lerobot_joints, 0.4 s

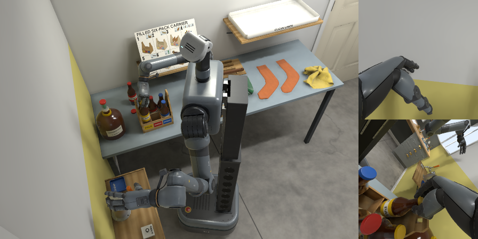R joints -1 60 -13 121 98 -68 -91, 437 -213 244, 32 22 -92, -34 93 10, 18, tips 16 29 123, 25 64 124, 6 65 125, -14 43 56. L joints -11 19 79 141 82 -87 32, 313 513 554, 70 -46 -55, -69 -64 -34, 96, tips 17 13 122, 29 -106 123, 6 -107 125, -18 -107 121. Torso joints 854. Base. Camera -22 966 1565, 13 -62 -77, -99 -13 -6
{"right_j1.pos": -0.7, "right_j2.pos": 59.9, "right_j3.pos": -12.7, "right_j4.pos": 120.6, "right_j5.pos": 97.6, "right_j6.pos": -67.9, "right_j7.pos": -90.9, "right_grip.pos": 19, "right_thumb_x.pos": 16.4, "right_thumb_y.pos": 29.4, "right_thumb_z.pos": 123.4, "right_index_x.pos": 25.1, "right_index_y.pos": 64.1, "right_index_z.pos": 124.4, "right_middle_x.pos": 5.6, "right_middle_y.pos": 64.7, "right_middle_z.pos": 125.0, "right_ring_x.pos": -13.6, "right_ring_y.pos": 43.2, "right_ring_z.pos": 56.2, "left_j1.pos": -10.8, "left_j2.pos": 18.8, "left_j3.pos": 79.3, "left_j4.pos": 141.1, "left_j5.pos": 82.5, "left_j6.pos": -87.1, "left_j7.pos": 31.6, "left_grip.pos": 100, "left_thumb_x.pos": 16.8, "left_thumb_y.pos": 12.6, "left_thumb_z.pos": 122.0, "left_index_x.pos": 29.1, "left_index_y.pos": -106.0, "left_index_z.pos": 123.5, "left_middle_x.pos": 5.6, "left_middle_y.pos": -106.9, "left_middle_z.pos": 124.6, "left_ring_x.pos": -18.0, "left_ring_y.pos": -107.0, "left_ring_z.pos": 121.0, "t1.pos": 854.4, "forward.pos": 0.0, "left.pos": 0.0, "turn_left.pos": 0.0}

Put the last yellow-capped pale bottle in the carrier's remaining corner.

{"right_j1.pos": 0.0, "right_j2.pos": 57.3, "right_j3.pos": -17.0, "right_j4.pos": 116.7, "right_j5.pos": 94.3, "right_j6.pos": -66.3, "right_j7.pos": -93.5, "right_grip.pos": 4, "right_thumb_x.pos": 19.7, "right_thumb_y.pos": 56.2, "right_thumb_z.pos": 113.4, "right_index_x.pos": 24.1, "right_index_y.pos": 50.7, "right_index_z.pos": 120.0, "right_middle_x.pos": 5.6, "right_middle_y.pos": 50.4, "right_middle_z.pos": 118.8, "right_ring_x.pos": -13.5, "right_ring_y.pos": 43.3, "right_ring_z.pos": 56.2, "left_j1.pos": -10.8, "left_j2.pos": 18.8, "left_j3.pos": 79.3, "left_j4.pos": 141.0, "left_j5.pos": 82.6, "left_j6.pos": -87.1, "left_j7.pos": 31.5, "left_grip.pos": 100, "left_thumb_x.pos": 16.8, "left_thumb_y.pos": 12.6, "left_thumb_z.pos": 122.0, "left_index_x.pos": 29.1, "left_index_y.pos": -105.9, "left_index_z.pos": 123.5, "left_middle_x.pos": 5.6, "left_middle_y.pos": -106.9, "left_middle_z.pos": 124.6, "left_ring_x.pos": -18.0, "left_ring_y.pos": -107.0, "left_ring_z.pos": 121.0, "t1.pos": 854.6, "forward.pos": -0.1, "left.pos": 0.0, "turn_left.pos": 0.0}
